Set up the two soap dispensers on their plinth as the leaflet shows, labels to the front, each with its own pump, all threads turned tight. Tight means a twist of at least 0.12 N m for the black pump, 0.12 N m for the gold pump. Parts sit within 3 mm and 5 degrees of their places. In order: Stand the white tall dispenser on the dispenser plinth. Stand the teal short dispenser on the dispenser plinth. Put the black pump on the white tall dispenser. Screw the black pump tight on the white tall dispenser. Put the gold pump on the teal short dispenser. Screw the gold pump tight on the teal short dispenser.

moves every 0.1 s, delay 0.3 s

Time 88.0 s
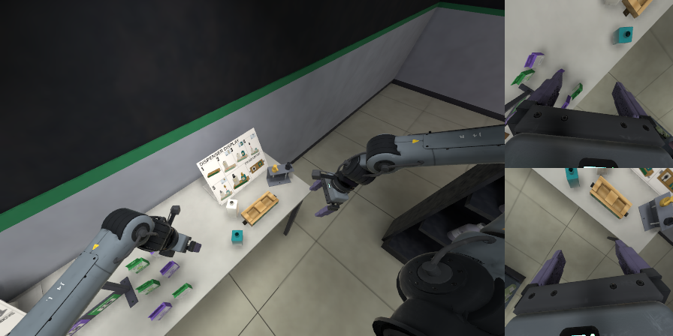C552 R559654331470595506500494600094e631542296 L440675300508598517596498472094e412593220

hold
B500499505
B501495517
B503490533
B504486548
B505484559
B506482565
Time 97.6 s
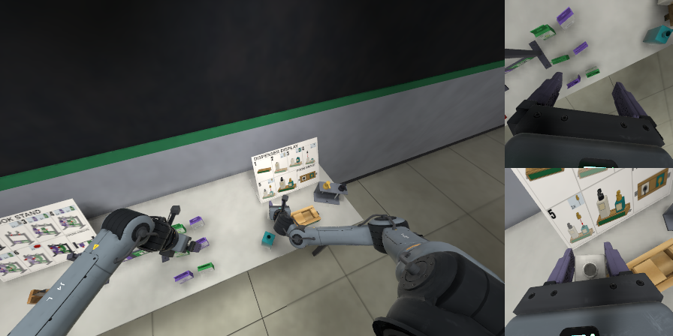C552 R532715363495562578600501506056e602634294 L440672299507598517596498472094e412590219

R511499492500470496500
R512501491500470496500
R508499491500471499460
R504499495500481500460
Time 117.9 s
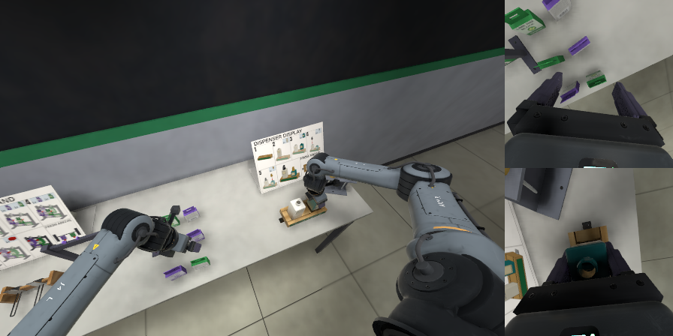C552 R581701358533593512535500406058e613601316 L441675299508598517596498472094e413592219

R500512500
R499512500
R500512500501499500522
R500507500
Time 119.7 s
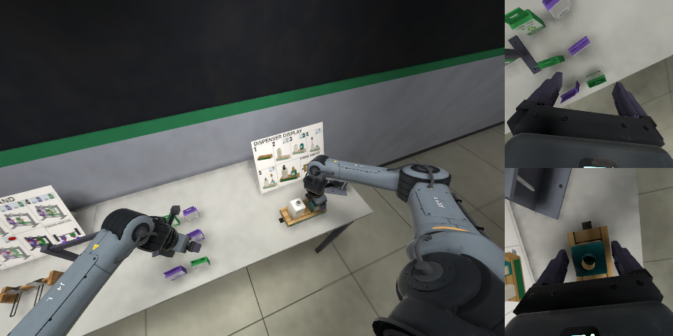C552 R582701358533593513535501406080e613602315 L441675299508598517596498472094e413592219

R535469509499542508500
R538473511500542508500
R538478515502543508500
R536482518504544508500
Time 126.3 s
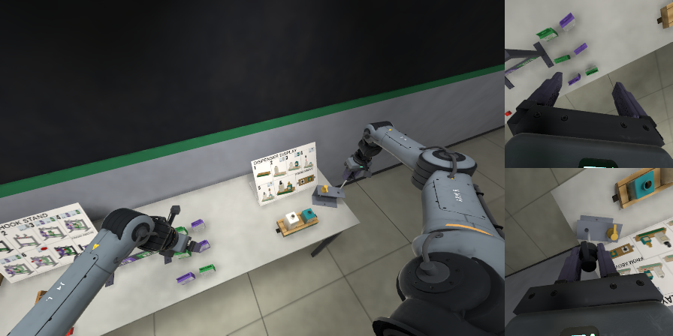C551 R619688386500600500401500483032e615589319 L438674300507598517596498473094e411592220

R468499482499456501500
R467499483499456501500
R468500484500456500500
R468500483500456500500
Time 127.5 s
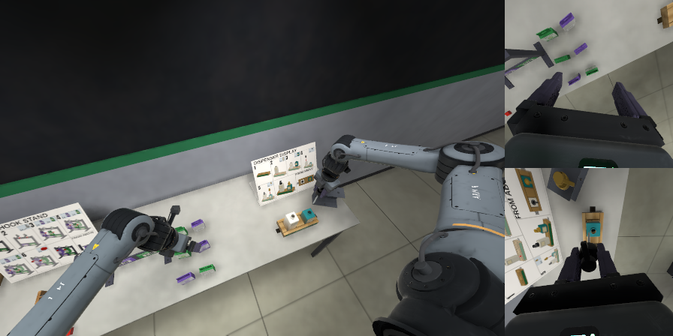C551 R574688362500600500566501425032e619582317 L438674300507598517596498473094e411592220

R467500483500456500500
R468501483499456500500
R476504487500462500500
R485508492500469500500
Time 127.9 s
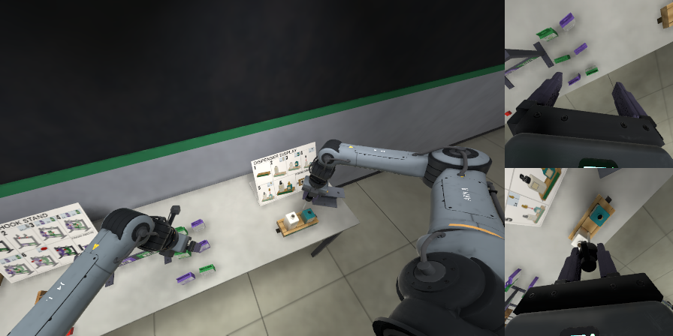C551 R562688355499600501597501475032e617586318 L438674300507598517596498473094e411592220

R492506496500481500500
R497502499500493500500
hold
hold
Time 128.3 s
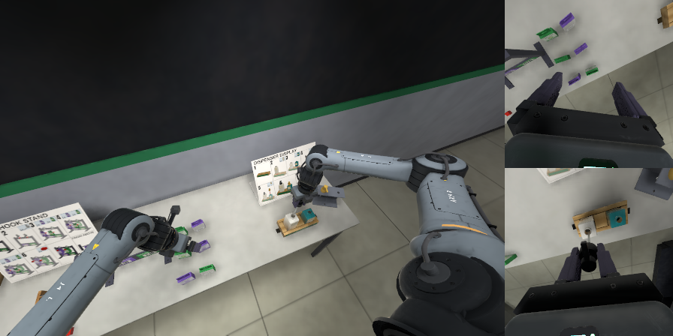C551 R551690350500600500594500533032e612593320 L438674300507598517596498473094e411592220

R501510499
R501520499
R500529499
R500534500e492514500
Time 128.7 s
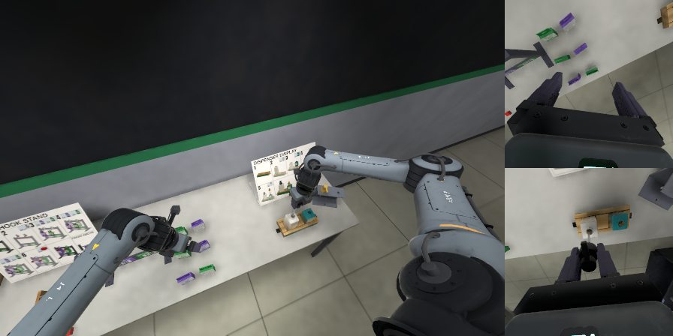C551 R550690349500600500592500539032e611594320 L438674300507598517596498473094e411592220

R501538499
R500538500501500500500
R500533500
R500525500
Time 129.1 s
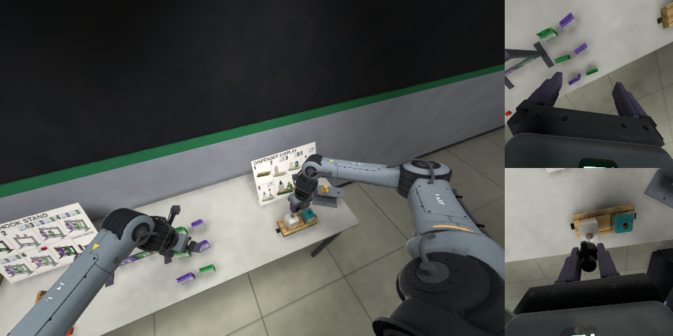C551 R550702349500600499592500539032e609599320 L438674300507598517596498473094e411592220

R501517500
R500512500
R500509501
R500508500
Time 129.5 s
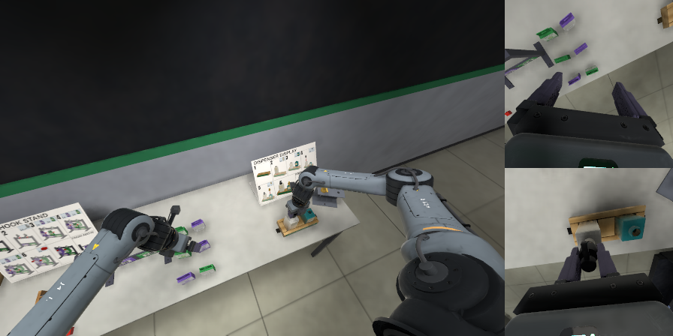C551 R550717349500600500592500539032e605607319 L438674300507598517596498473094e411592220

R500505500
hold
hold
R500501500500523500500
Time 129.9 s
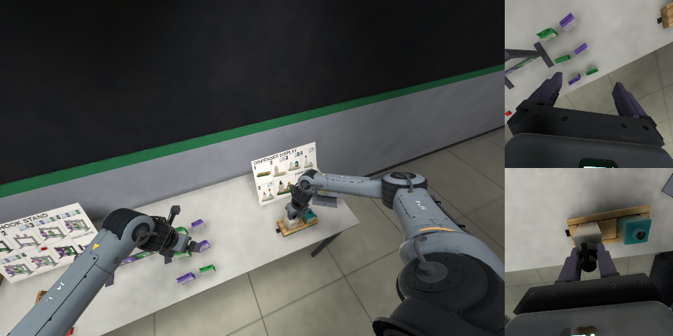C551 R550722349500600500592500539032e603610318 L438674300507598517596498473094e411592220

R500501500500547500500
R500501500500554500500
R500501499500554500500
R500501499500554500500
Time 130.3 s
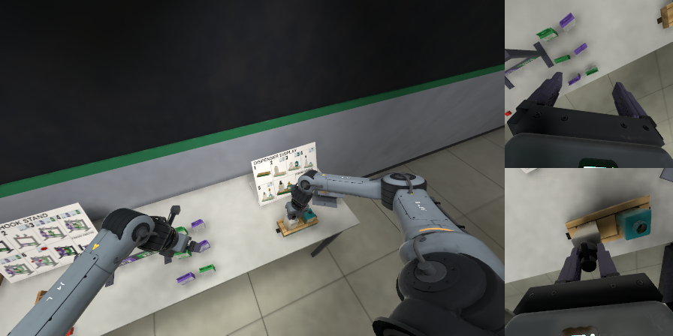C551 R550722349500600500599500515032e603610318 L438674300507598517596498473094e411592220

R500501499500555500500
R501501500500555500500
R501501500499554500500
R501501499499554500500
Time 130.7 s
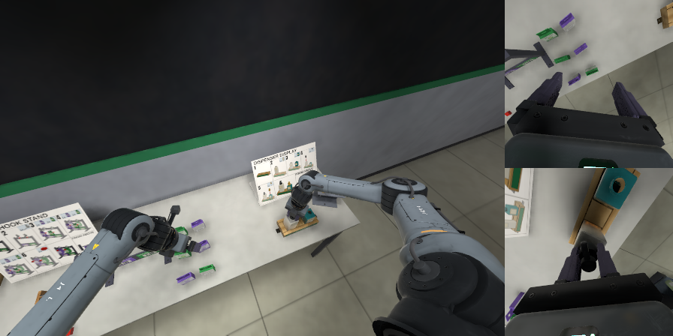C551 R550722349500600501578500437032e604613316 L438674300507598517596498473094e411592220

R501501499500554500500
R500501499500554500500
R500501499499554500500
R501501499499553500500
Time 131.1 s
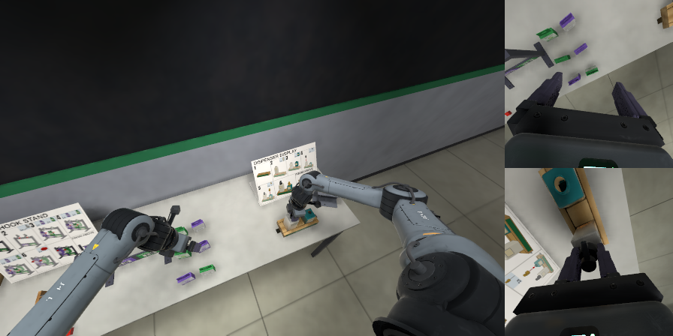C551 R550722349500600500505501400032e605617313 L438674300507598518596498473094e411592220

R501501499499554500500
R500501499499554500500
R500501499499554500500
R500501499500554500500
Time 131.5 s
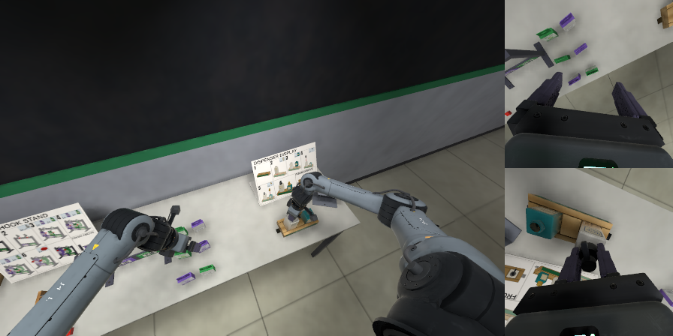C551 R550722349500600500429500429032e605622309 L438674300507598517596498473094e411592220

R500501499500554500500
R500501499499554500500
R500501500499552500500
R500500499500542500500
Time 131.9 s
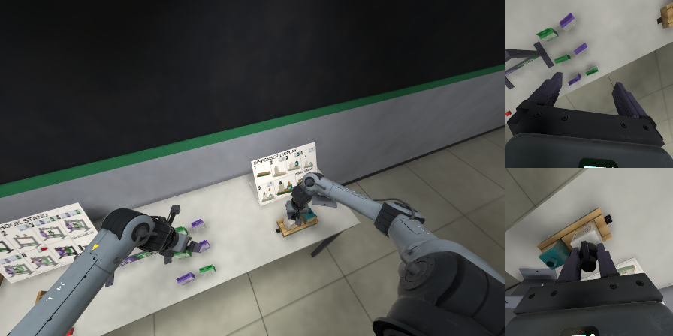C551 R550722349500600501400500506032e604627304 L438674300507598517596498473094e411592220

R500500499500532500500
R500500500500528500500
R499500501500527500500e483520481
R498500502500528500500e465536465
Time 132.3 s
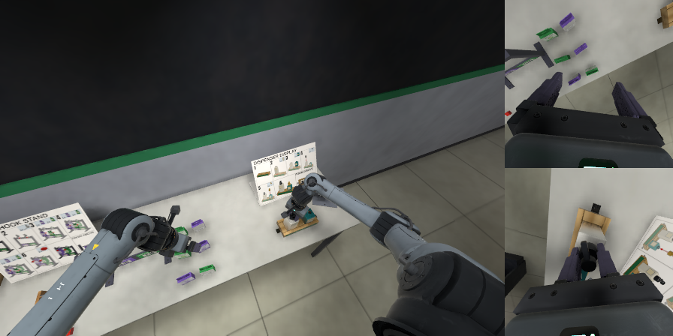C551 R550722349500600501428499570032e602633299 L438674300507598517596498473094e411592220

R498500500500529500500e455539459
R500500500500530500500e454531463
R500500500501534500500
R500500500500544500500
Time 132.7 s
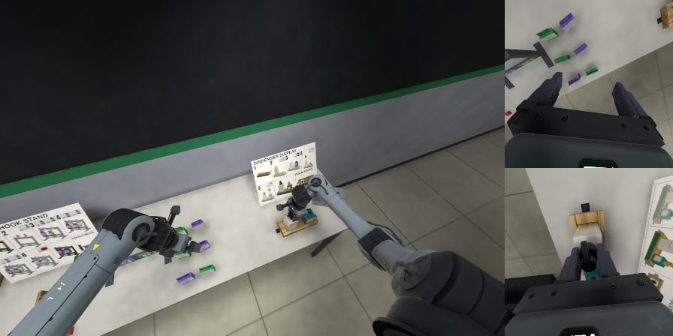C551 R550723349500600500470500595032e588647285 L438674300507598517596498473094e411592220

R500500500500551500500
R500500500500552499500
R500500500500551499500
R500500500500549500500
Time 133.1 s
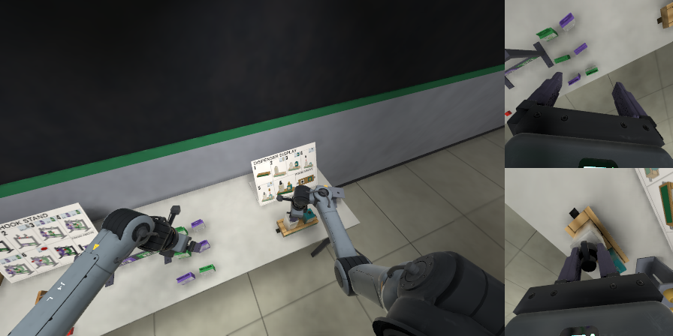C551 R550723349499600500534500594032e570655270 L438674300507598517596498473094e411592220

R500500500500544500540
R500500500500527500540
R500500500500509499540
R500500500500501499540
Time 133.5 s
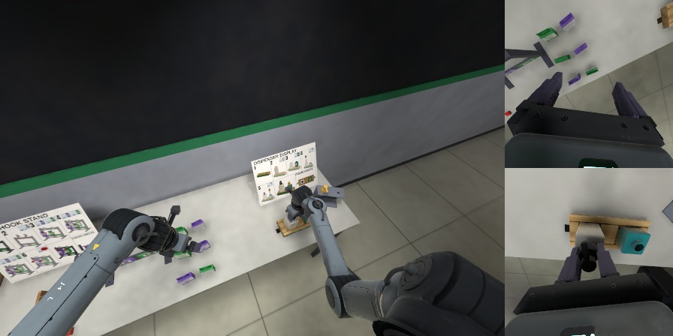C551 R550723349499600500585501553032e565657262 L438674300507598517596498473094e411592220

R499499501501499500537
hold
hold
hold
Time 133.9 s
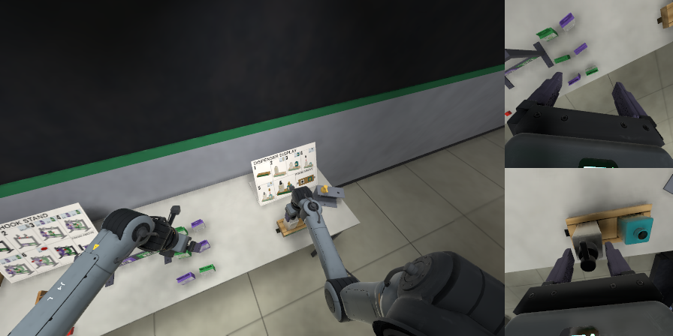C551 R550723349500600500592500539066e564657260 L438674300507598517596498473094e411592220

R500500501500496500500
R500500501500477500500
R500499500500456500500e499500500
R500499500500448500500
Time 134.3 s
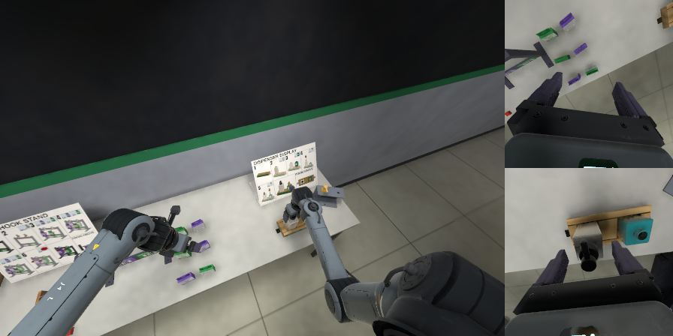C551 R550723349500600500592500540082e564657260 L438674300507598517596498473094e411592220

R499500500500447500500
R501500501500446500500
R501500500500446500500
R500500500500446500500
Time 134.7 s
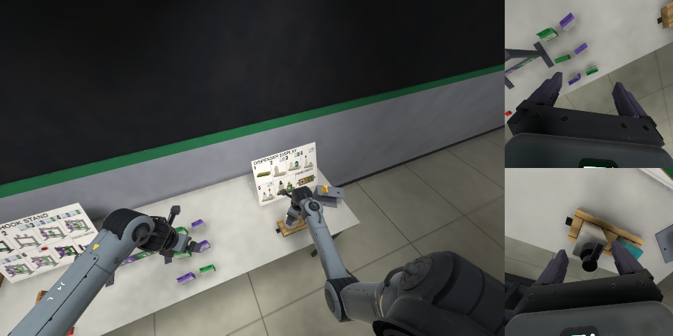C551 R550723349500600500548500588082e564657260 L438674300507598517596498473094e411592220

R500500500499447500500
R500500500499447500500
R500500500500447500500
R500500500500447501500e509497516
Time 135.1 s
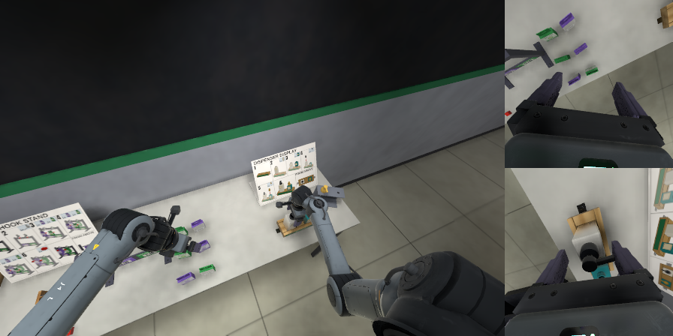C551 R550723349500600500467500594082e566656263 L438674300507598517596498473094e411592220

R500500500499447500500
R501500501500446500500
R500501500499446501500e510496514
R500500499499447500500e503498507
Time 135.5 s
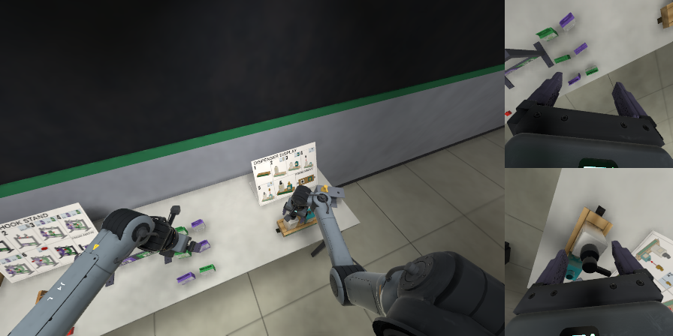C552 R553724343500600500408500539082e571656262 L440675295507598517596498472094e412593216

R499500500500447500500e500500502
R500501500500447500500e500500500
R500500500500447500500e499500500
R500499500500446500500e499500500
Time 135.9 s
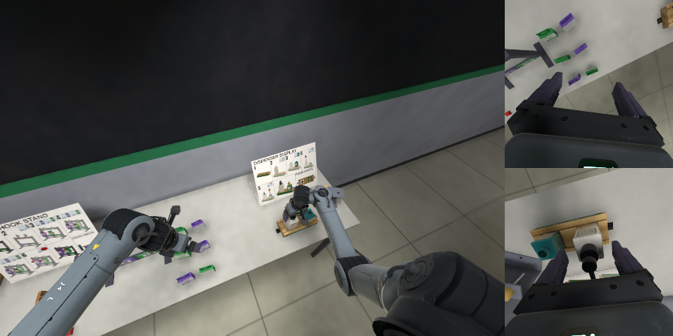C551 R550723349500600500415500448082e574654274 L438674300507598517596498473094e411592220

R500500500500446500500e500500500
R500500500500446500500e501500500
R500500500500446500500e501500500
R500500500500446500500e500500500
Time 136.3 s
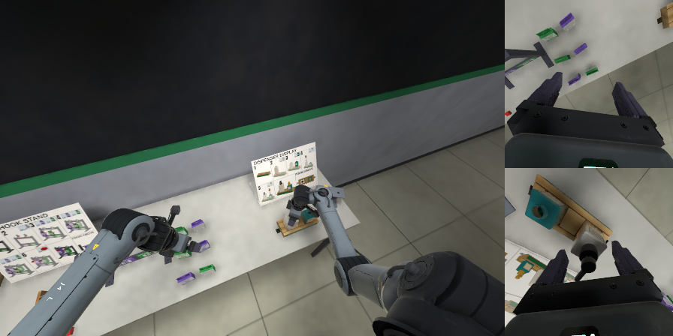C551 R550723349500600500471500404082e574654274 L438674300507598517596498473094e411592220

R500500500500446500500e500500500
R500500500500447500500e501500500
R500500500500446500500e501500499
R500500500500446500500e501500499
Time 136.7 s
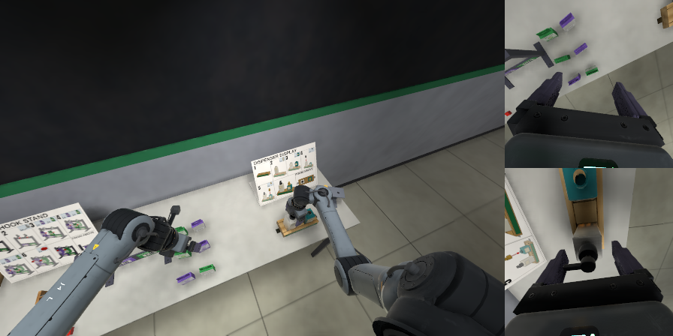C551 R550723349500600500552500415082e574654274 L438674300507598517596498473094e411592220

R500500500500447500460e501500499
R500500500500446500460e501501500
R500500500500450500460e501501500
R500500500500469500500
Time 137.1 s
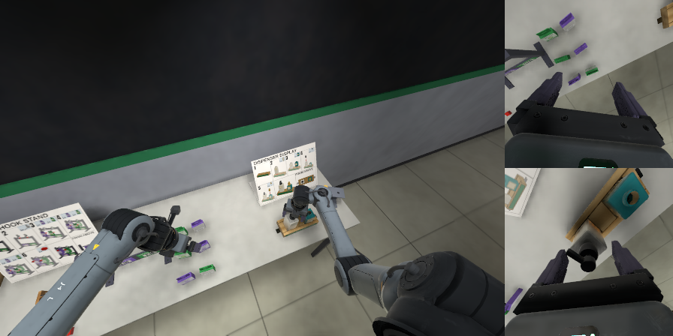C551 R550723349500600500598500481082e574654274 L438674300507598517596498473094e411592220

R500500500500490500460
R501500500500499500460
R500500500500501501460
R500500500500500501467
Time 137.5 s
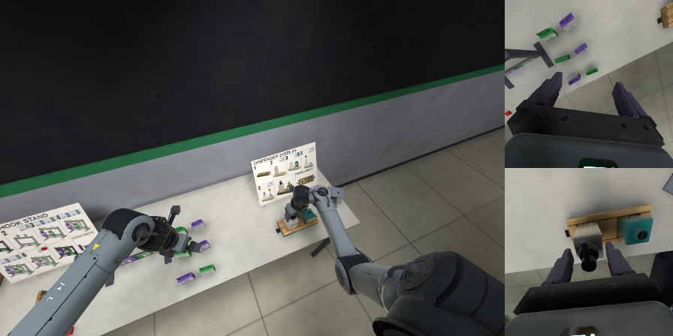C551 R550723349500600500592500539053e575653275 L438674300507598517596498473094e411592220

R499500500500500500500
hold
R500500500
hold
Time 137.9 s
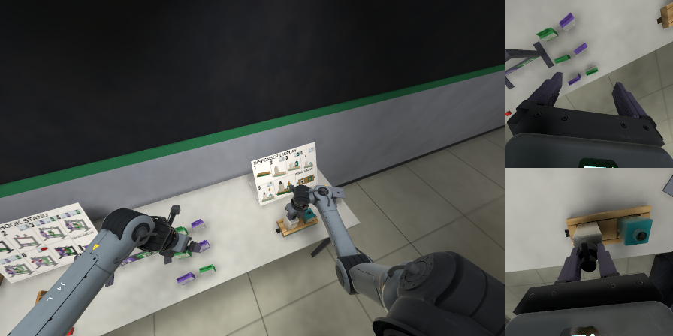C551 R551723349500600500592500539032e575653275 L438674300507598517596498473094e411592220

R500500500500504500500e495502496
R499500500500523500500e489504489
R499500500500544500500
R500500500500552500500
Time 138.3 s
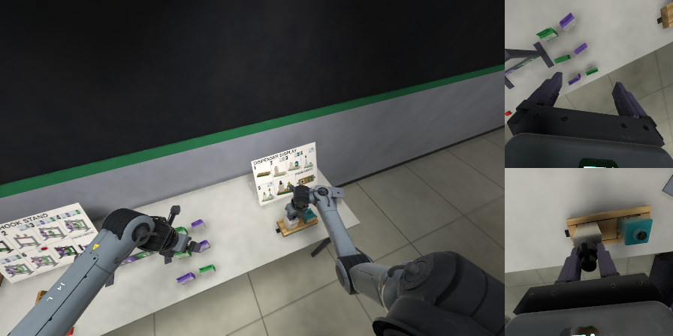C551 R551723349500600500592500538032e575653275 L438674300507598517596498473094e411592220

R500500500500554500500
R500500500501554500500
R500500500501554500500
R501500500500553500500
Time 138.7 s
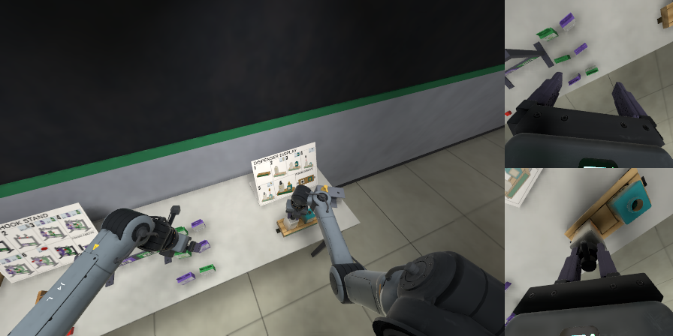C551 R550723349500600500596500474032e570655269 L438674300507598517596498473094e411592220

R501500500500553500500
R501500500500554499500
R500501500500553499500
R501501499500553499500
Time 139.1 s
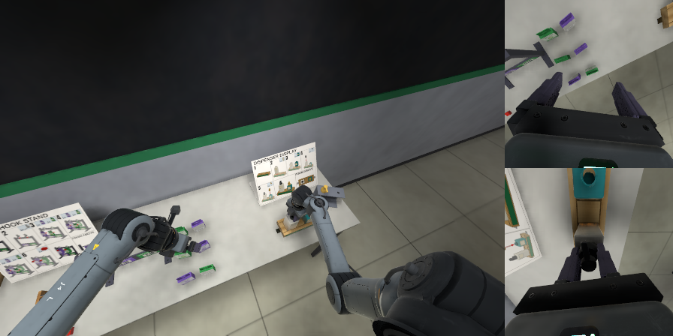C551 R550723349499600500545500411032e566656264 L438674300507598517596498473094e411592220

R501500499500553499500
R501501499500554500500
R500501500500554500500
R500501500500553500500
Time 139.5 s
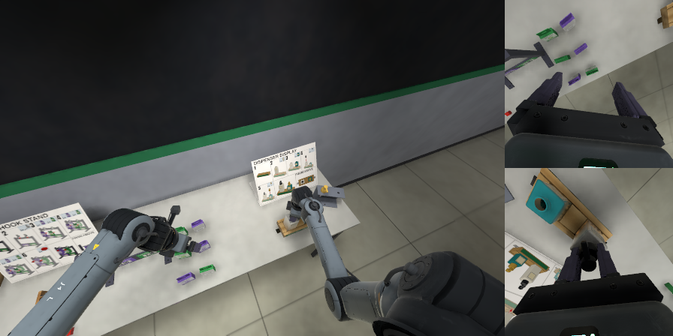C551 R550723349500600500464500407032e564657261 L438674300507598517596498473094e411592220

R500501500500553500500
R501501500500554500500
R500501500499554499500
R500501499499554499500
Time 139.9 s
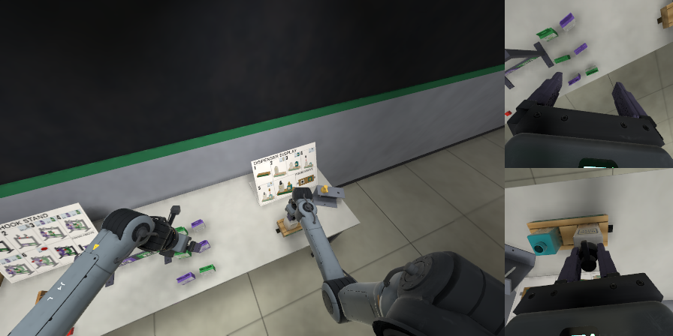C551 R550723349499600500406500465032e562657260 L438674300507598517596498473094e411592220

R500500499500553499500
R501501499500553500500e489498511
R501501500499553500500
R500501500499554499500
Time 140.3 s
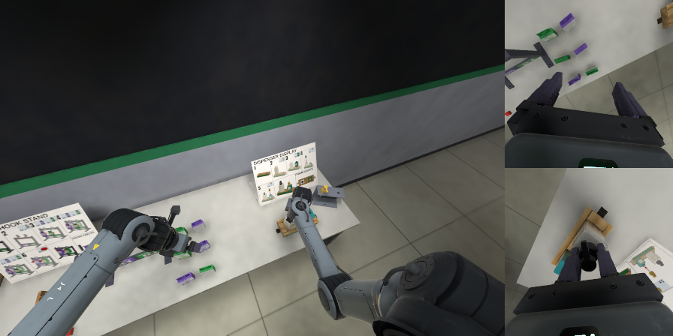C551 R550723349500600500411500546032e560656262 L438674300507598518596498473094e411592220

R500500499500554499500
R500500499500553500500
R500500499499553500500e484495511
R500501500499553500500e494497506
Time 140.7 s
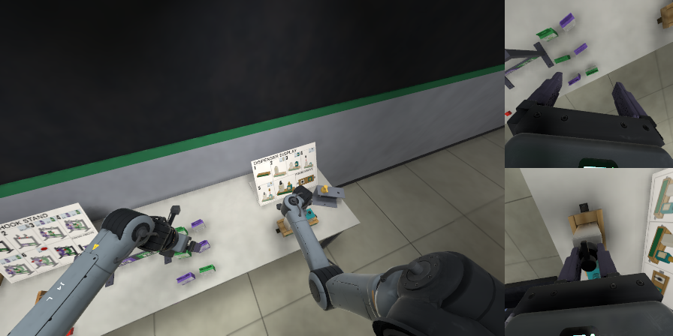C551 R550723349500600500475500597032e554655267 L438674300507598518596498473094e411592220

R500500500499553500500e498499503
R500500500500554500500e497499502
R500500500500550500540e498499501
R500500500500530500540
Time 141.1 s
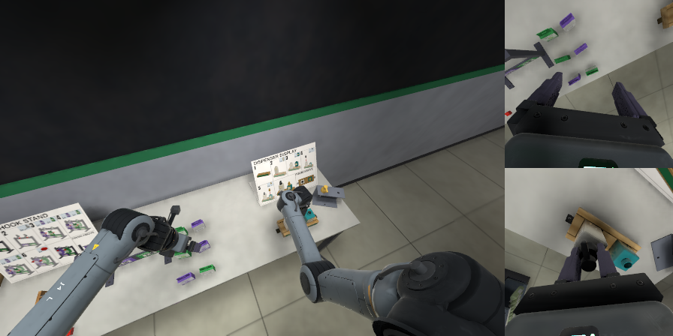C551 R550723349500600500555500584032e548653270 L438674300507598518596498473094e411592220

R500500500500511500540
R500500500500502500540
R500500500500499500535
hold
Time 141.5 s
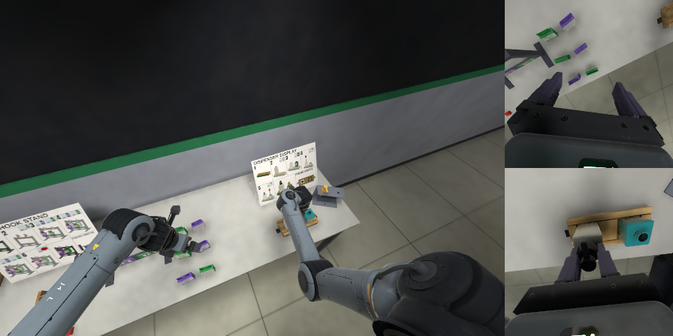C551 R550723349500600500592500539040e546653271 L438674300507598517596498473094e411592220

hold
hold
R500500500500497500500
R500500501500477500500e514504494
